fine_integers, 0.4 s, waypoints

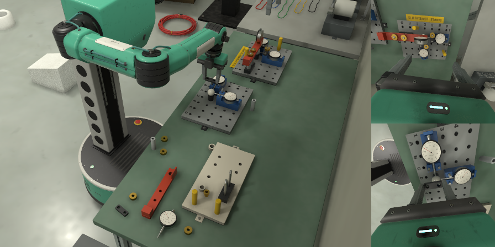R 480 73 122, -1 -1 -100, 99 11 -1, 47. L 551 503 272, 0 0 -100, 0 100 0, 110. Base. Camera 1019 -974 1028, -38 60 -71, 85 53 0
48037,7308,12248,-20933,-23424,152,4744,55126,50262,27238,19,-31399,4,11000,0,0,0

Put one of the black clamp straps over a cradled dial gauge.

48437,10583,10810,-21000,-23372,21,3611,55092,50183,27291,24,-31412,-6,11000,69,31,-5
